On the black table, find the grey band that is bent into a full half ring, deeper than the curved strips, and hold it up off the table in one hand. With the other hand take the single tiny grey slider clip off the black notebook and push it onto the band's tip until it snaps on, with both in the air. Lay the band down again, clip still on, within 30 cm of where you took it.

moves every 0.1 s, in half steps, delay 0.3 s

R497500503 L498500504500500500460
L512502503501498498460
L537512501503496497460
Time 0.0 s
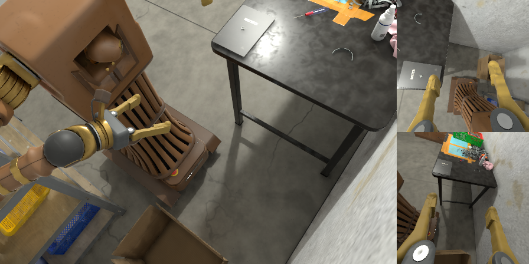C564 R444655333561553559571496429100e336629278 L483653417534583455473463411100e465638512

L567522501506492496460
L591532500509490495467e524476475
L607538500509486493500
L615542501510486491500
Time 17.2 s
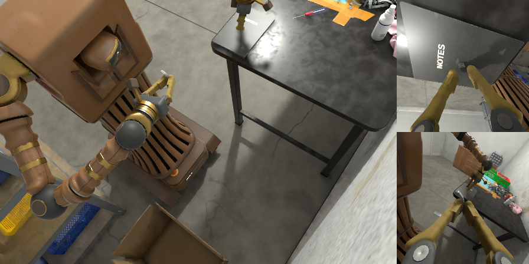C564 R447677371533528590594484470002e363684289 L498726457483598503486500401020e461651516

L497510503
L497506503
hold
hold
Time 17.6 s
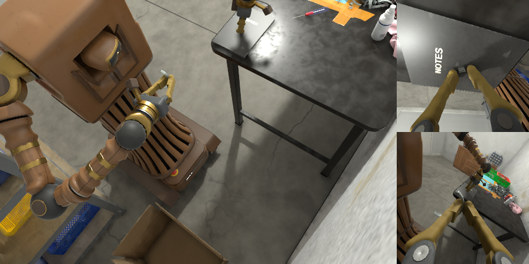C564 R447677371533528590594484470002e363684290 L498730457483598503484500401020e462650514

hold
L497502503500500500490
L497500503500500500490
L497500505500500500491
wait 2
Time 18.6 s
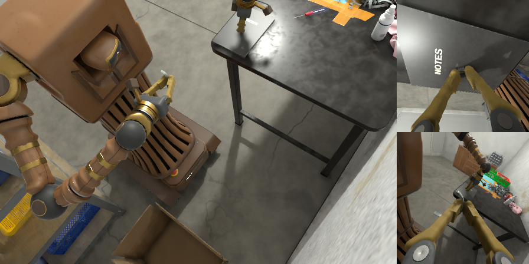C564 R447677371533528590594484470002e363684289 L499730457483599503484500401011e462650514

L497500503500500500497
L497498503500500500497
L497500503500500500497
L497500503498500501497
L497500503498500501497
L497498503500500500497
L497500503500500500497
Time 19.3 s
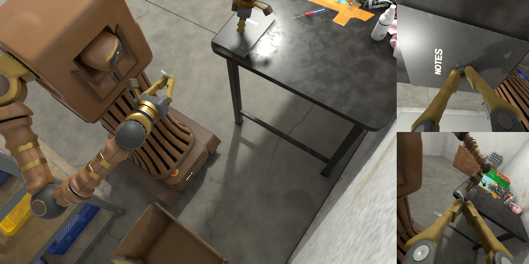C564 R447677371533528590594484470002e363684290 L499730457483598503484500401010e463650514

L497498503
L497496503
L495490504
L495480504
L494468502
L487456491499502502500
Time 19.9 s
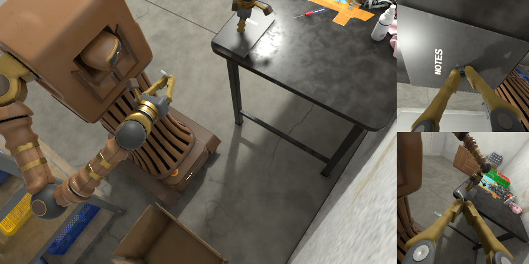C564 R447677371533528590594484470002e363684290 L499730457483598503484500401010e462650514

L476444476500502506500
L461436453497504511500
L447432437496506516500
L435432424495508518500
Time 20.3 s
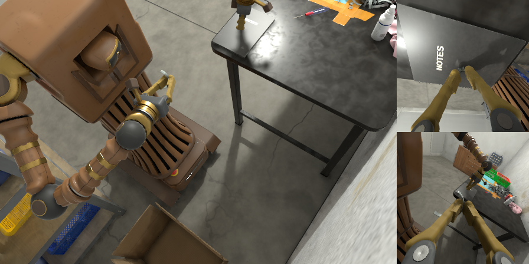C564 R447677371533528590594484470002e363684290 L498726456483598503484500401011e461651515

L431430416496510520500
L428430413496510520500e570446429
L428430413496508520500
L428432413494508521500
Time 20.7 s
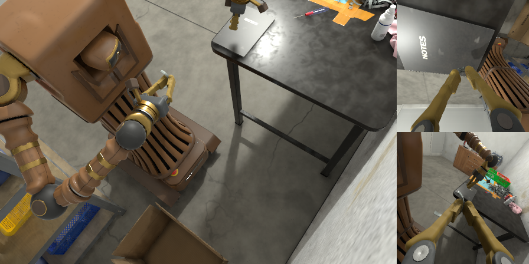C564 R447677371533528590594484470002e363684290 L491715446476597502481497402012e465648513

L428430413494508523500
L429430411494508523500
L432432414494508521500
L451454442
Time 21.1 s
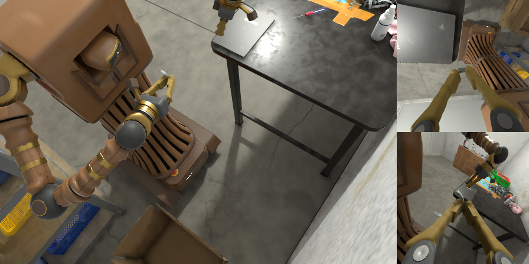C564 R447677371533528590594484470002e363684289 L479703431466594501476493403010e472641504

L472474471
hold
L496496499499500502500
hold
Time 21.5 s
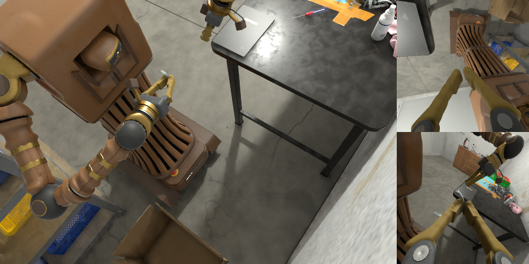C564 R447677371533528590594484470002e363684289 L469693418456590501473488405005e479633494

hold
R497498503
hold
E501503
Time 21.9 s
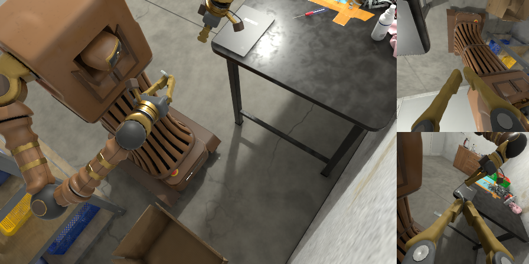C564 R447677371533528590594484470002e363684289 L468692416455589500473487405005e480632493

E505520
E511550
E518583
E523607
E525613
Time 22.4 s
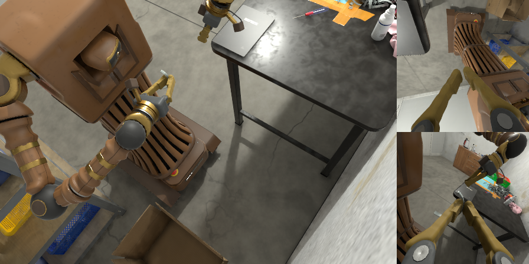C564 R446677371533528590594484470002e363684289 L468692416454589500473487405005e480632493

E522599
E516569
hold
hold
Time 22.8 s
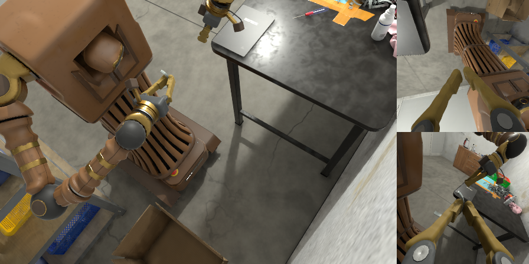C564 R446677371533528590594484470002e363684289 L468692416454589500473487405005e480632493

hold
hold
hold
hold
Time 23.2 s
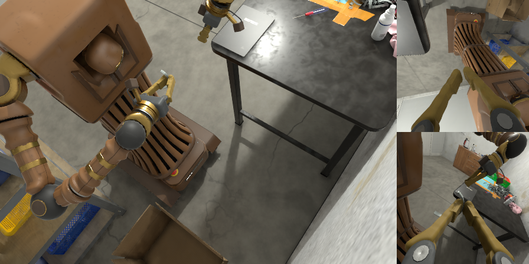C564 R446677371533528590594484470002e363684289 L468692416454589500473487405005e480632493

R498500502502500500500 L496498501500498500519
R498504502507504505500 L497498490502490498500
R498510500514508512500 L495498480504480497500
R498518498523512519500 L495498466506468497500
R500524498529514522500 L496498458506460499500
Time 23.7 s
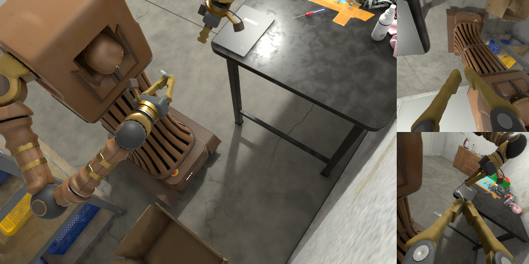C564 R447677371533528590594485470002e363684289 L468692416454589500473487405015e480632493

R500526498532516524500 L497498454506454497500
R500526498534518525500 L495498454506454497500
R500526498534518525500 L493498454506452497500
R500528498534518525500 L493498454506452497500
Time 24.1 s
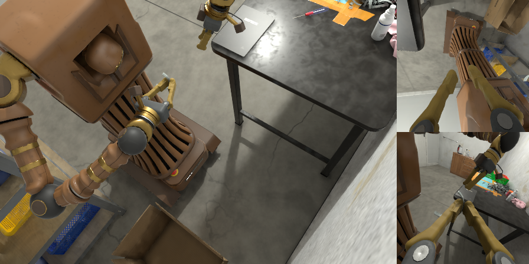C564 R447681371537519591593499463002e359688291 L467692410456590495491490401024e481630490

R502528498534516525500 L493500454506452497500
R502528498534516527500 L494500456506454497500
R499528496534516527500 L492498459506454499500
R499528496532518526500 L492498461508454497500e515484451
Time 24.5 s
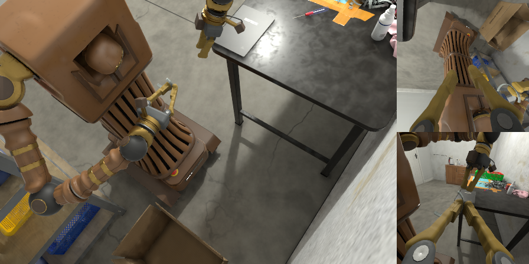C564 R447686370545505589586524455002e351696294 L467692401461591486522494403024e482626485

R501528496532518526500 L490498461508452497500
R502528498534518525500 L489498463508452497500
R501528496534518525500 L487498464506452497500
R499528496534516525500 L487500466506452497500
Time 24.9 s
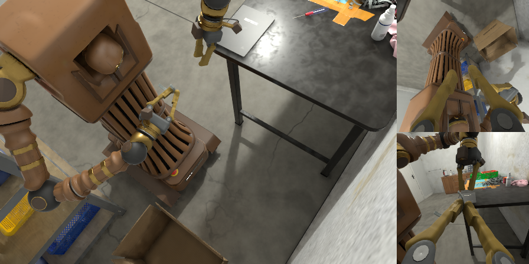C564 R447690369552497585578543454002e347700297 L466692394466592481545498411024e483624482

R501528496534516525500 L485500468506454497500
R501528496534516527500 L486500470506454497500
R501528496534518527500 L484498472506454499500
R499528496534518525500 L480498475506452497500
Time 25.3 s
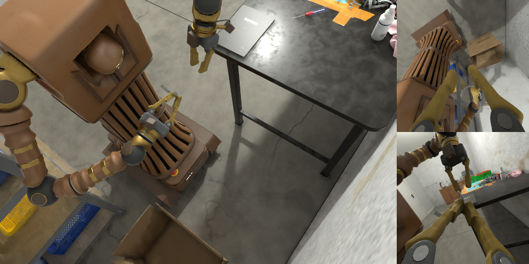C564 R448695368562489578565563458002e341705302 L464692388474594476568500427024e484619476

R499530496534518525500 L480498477508452497500e501470439
R501530496534518525500 L478500477508452497500
R501530496534518527500 L479500479506452499500
R501530496532516526500 L477500479506452497500
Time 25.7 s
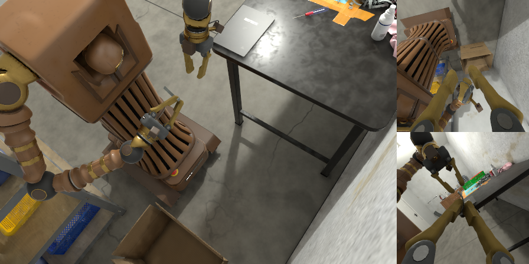C564 R449700367571484568550580467002e336710307 L462692383482595474585502448024e483612469

R499530496532516526500 L477500481506454497500
R499530494534516525500 L475500481508454497500
R498498500500500500500 L499498510498512500500
hold
